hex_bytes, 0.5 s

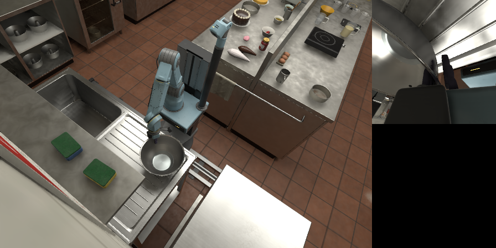R -40 1189 632, 9 98 -19, -42 21 88, 14. Base. Camera 1273, 10 83 54, 99 -12 0

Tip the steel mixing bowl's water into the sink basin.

82182D77A800800800FE3800800800
